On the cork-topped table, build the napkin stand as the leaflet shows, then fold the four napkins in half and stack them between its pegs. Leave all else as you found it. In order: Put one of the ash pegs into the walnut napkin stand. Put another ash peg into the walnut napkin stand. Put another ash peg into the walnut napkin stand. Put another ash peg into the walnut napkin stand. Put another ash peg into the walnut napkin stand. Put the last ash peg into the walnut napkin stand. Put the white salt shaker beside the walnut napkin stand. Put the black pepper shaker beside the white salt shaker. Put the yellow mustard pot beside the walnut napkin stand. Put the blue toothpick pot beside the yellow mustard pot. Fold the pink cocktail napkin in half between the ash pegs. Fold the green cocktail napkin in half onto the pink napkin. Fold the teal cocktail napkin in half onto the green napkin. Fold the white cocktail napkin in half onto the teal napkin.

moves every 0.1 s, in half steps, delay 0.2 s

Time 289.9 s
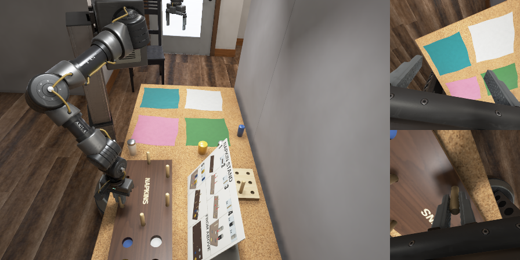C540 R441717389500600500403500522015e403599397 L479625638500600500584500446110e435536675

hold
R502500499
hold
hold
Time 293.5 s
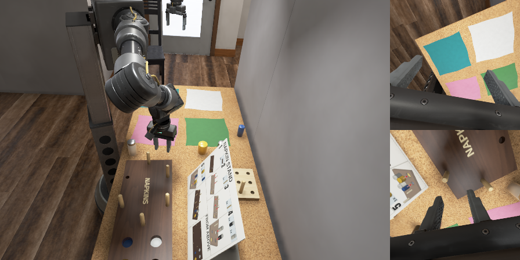C540 R482686437500600500403500522042e475581385 L479624637500600500584500446110e435536675

R570492568
R569492566
R572492567
R572494567
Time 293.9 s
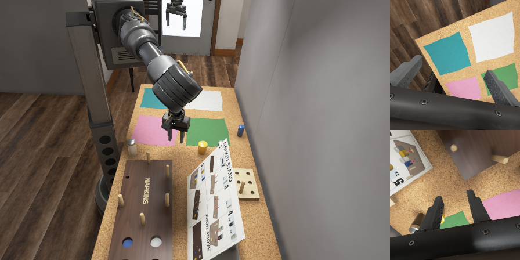C540 R495685450500600500403500523042e499586396 L479624637500600500584500446110e435536675

R573494564
R576500556
R582506546
R587512534
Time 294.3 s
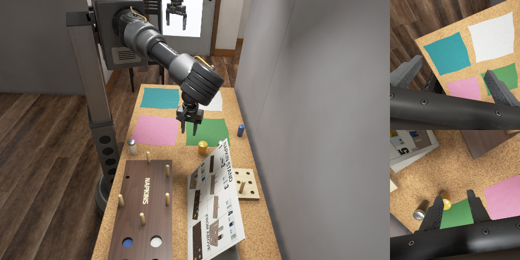C540 R509684462500600500403500523042e515588408 L479624637500600500584500446110e435536675

R591516528
R592516527e533498539
R591518528e535498543
R590516526
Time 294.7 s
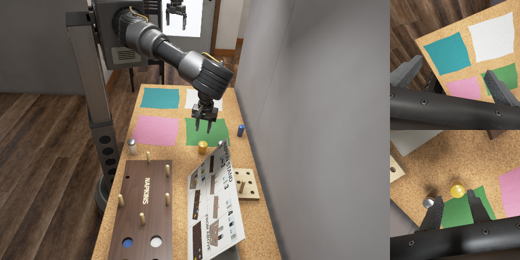C540 R527687468500600500403500523042e522588415 L479624637500600500584500446110e435536675

R588516527
R574512523
R560510517
R542508512
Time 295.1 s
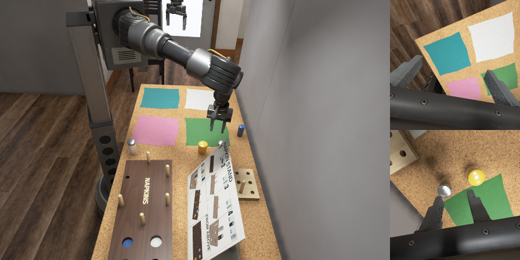C540 R543690473500600500403500523042e528589423 L479624637500600500584500446110e434536675

R529504508
hold
hold
hold
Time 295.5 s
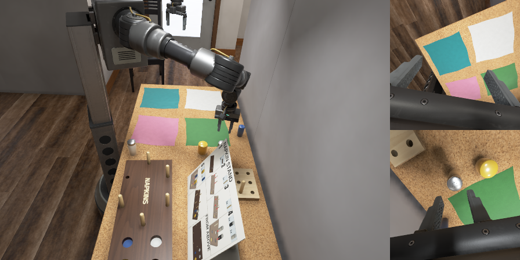C540 R549691475500600500403500522042e530589427 L479624637500600500584500446110e434536675

hold
hold
R506504499
R512508496
R523516493
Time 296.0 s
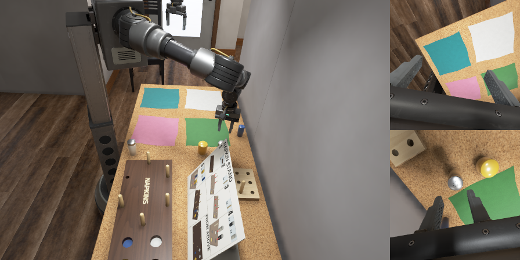C540 R549691475500600500403500522042e530589427 L479624637500600500584500446110e435536675

R534524492
R547534487
R557540484
R564542481e514518531
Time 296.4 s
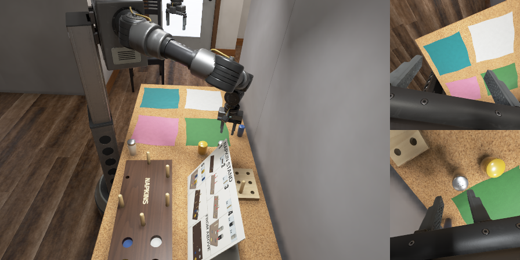C540 R554694473500600500403500523042e531592429 L479624637500600500584500446110e434536675

R564542481e516518537
R555540467
R541536452
R528530436
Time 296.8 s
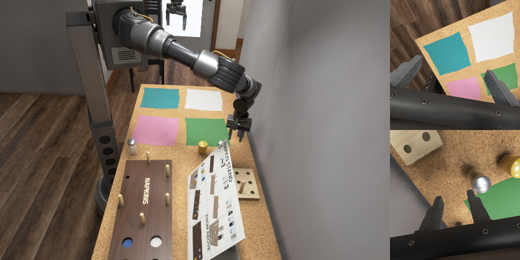C540 R566702470499600500403499522042e534595435 L479624637500600500584500446110e434536675

R518528426
R513526419
R511526420
R513524419
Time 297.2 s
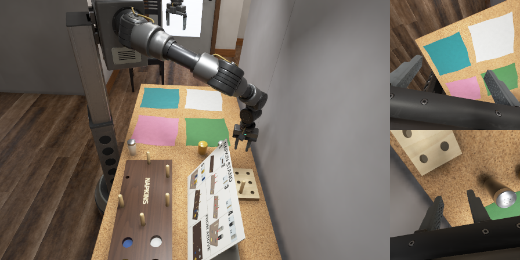C540 R571708457500600500403500522042e532599432 L479624637500600500584500446110e434536675

R515524423
R510522423
R505522421
R493518420
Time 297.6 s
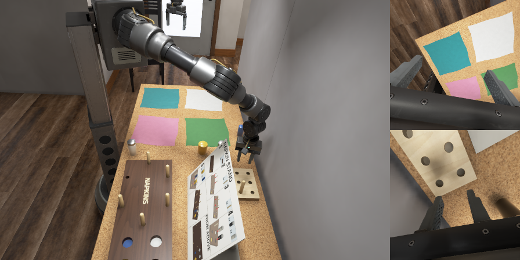C540 R574713442500600500403500522042e529602430 L479624637500600500584500446110e434536675

R482516421
R474510423e478500466
R474508426e479496468
R478504435
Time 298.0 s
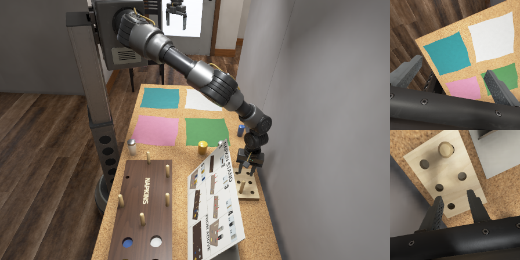C540 R572717427500600500403500522042e526604425 L479624637500600500584500446110e434536675

R484502446
R490500462
R494500476
hold
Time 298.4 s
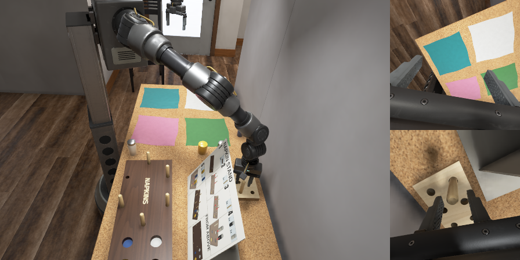C540 R568718415500600500403500522042e523604421 L479624637500600500584500446110e435536675

R500498496
R500498500
hold
hold
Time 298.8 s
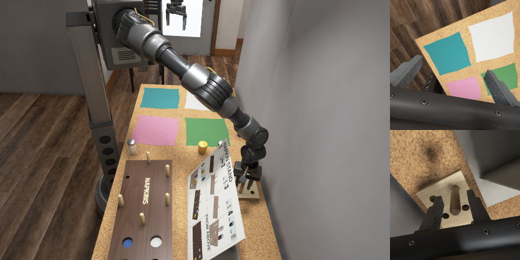C540 R567718413500600500403500522042e522604420 L479624637500600500584500446110e435536675

hold
R500500500500500500460
R500500500500500500460
R500500500500500500460
hold
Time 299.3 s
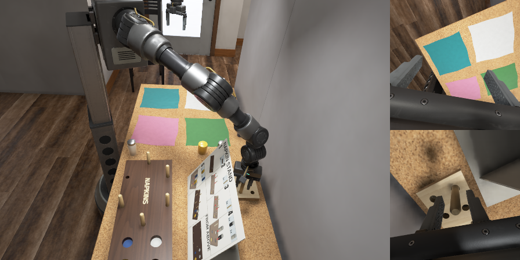C540 R567718413500600500403500523025e522604420 L479624637500600500584500446110e435536675

hold
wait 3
R500492500
R500482500
R500464500
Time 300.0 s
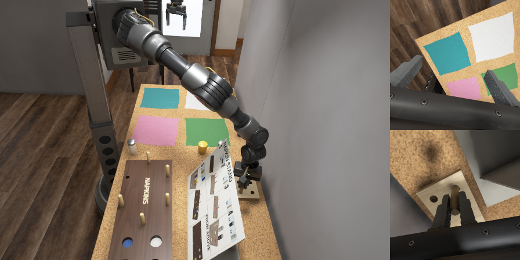C540 R567718413500600500403500523015e523604420 L479624637500600500584500446110e435536675

R500452504
R505448520
R513454543
R519470569
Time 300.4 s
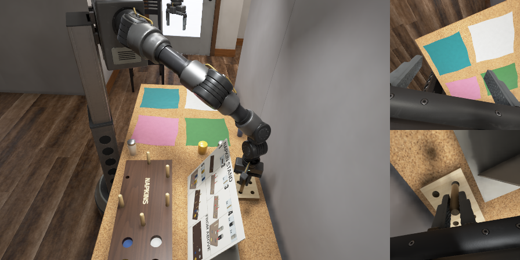C540 R568711414500600500403500522015e521599417 L479624637500600500584500446110e435536675

R525484588
R522494596
R517496599e531496543
R505496598
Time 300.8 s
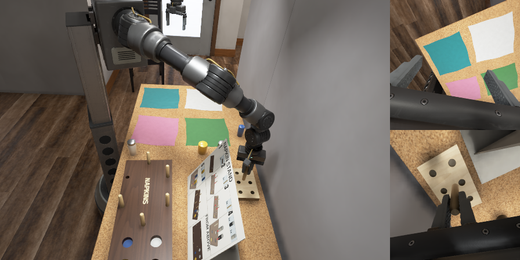C540 R571705427500600500403500522015e524595419 L479624637500600500584500446110e435536675

R496496598
R492496598
R491494597
R488478591
